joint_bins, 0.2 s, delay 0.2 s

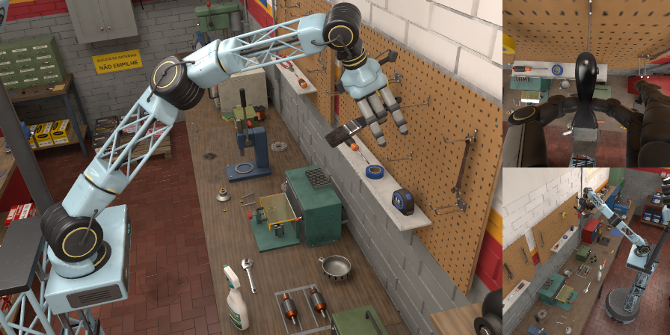R joints -26 49 -80 55 66 88 61, 921 -42 923, 38 8 -92, 1 -100 -8, 14, tips 0 -21 157, 30 94 176, 0 16 159, -30 95 176. Torso joints 955. Camera 439 -1030 1476, 11 83 -54, 98 -20 -10

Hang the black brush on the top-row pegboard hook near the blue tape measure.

129 129 129 128 129 127 128 0 128 128 128 128 128 128 128 128 128 128 128 128 128
